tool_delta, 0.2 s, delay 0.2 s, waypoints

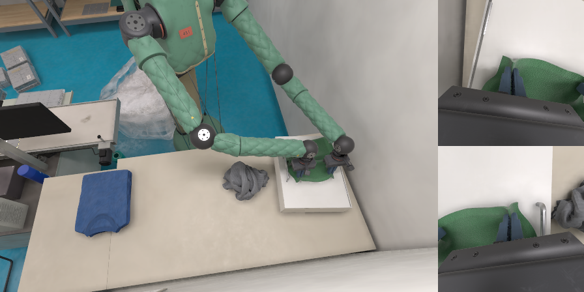R 401 1164 419, 3 96 -28, -99 0 -12, 4. L 572 1166 437, 2 96 -28, -99 -1 -11, 4. Base. Camera 1313, -3 89 46, 100 3 0

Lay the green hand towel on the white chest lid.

R541505529500508500496 L540505528500507500496 B500500500
